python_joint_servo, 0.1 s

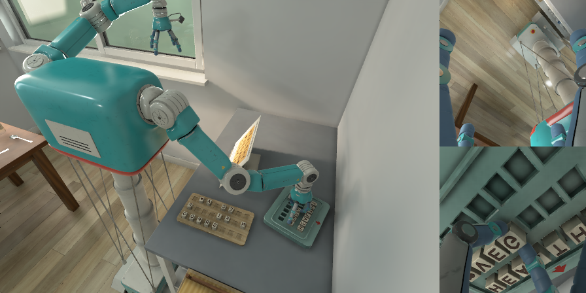R joints -2 38 43 59 24 -85 54, 193 -741 45, -4 -8 -100, -26 -96 8, 20, tips 0 -16 123, 93 0 112, 0 17 123, -94 0 110. L joints 113 23 -63 69 -71 107 -14, 418 -16 568, 0 0 -100, 0 -100 0, 126, tips 0 73 123, 73 0 123, 0 -73 123, -73 0 123. Torso joints 674. Base. Camera -476 -656 894, 70 30 -65, 39 -92 0
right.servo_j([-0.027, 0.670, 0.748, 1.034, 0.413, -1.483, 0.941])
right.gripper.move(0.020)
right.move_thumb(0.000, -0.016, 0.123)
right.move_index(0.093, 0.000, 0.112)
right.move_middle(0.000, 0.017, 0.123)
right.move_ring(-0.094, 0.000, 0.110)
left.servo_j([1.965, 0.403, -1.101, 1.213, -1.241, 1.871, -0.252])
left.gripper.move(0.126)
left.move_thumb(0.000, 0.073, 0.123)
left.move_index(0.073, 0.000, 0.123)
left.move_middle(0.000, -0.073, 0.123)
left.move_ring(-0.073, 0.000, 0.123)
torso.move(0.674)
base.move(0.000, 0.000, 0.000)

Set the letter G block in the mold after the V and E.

right.servo_j([0.011, 0.715, 0.769, 0.905, 0.465, -1.480, 0.872])
right.gripper.move(0.004)
right.move_thumb(0.000, -0.015, 0.123)
right.move_middle(0.000, 0.014, 0.123)
right.move_ring(-0.095, 0.000, 0.110)
